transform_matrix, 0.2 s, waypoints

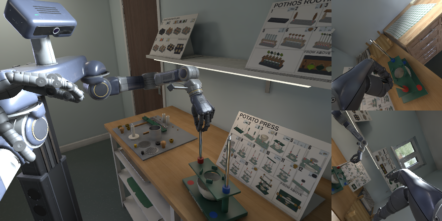R 320 -360 539, 67 23 -71, 36 73 58, 96, tips 15 -12 123, 21 106 124, 4 106 125, -13 107 122, -28 104 102. L 547 150 285, -1 1 -100, -57 82 1, 0, tips 19 -39 123, 23 -49 124, 6 -56 126, -9 -40 59, -21 -39 54. Base. Camera 569 -629 675, -19 91 -37, 98 18 -6
right matrix: -0.652 0.358 0.669 0.320 0.640 0.733 0.231 -0.360 -0.407 0.578 -0.707 0.539; gripper: 0.096; thumb: 0.015 -0.012 0.123; index: 0.021 0.106 0.124; middle: 0.004 0.106 0.125; ring: -0.013 0.107 0.122; little: -0.028 0.104 0.102
left matrix: -0.821 -0.571 -0.006 0.547 -0.571 0.821 0.006 0.150 0.001 0.008 -1.000 0.285; gripper: 0.000; thumb: 0.019 -0.039 0.123; index: 0.023 -0.049 0.124; middle: 0.006 -0.056 0.126; ring: -0.009 -0.040 0.059; little: -0.021 -0.039 0.054
base: 0.000 0.000 0.000

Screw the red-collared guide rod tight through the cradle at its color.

right matrix: -0.652 0.358 0.668 0.321 0.640 0.733 0.231 -0.360 -0.407 0.578 -0.707 0.539
left matrix: -0.984 -0.179 -0.010 0.547 -0.179 0.984 -0.003 0.151 0.010 -0.001 -1.000 0.285; thumb: 0.015 -0.056 0.117; index: 0.021 -0.042 0.121; middle: 0.005 -0.045 0.119; ring: -0.010 -0.040 0.058; little: -0.021 -0.040 0.052
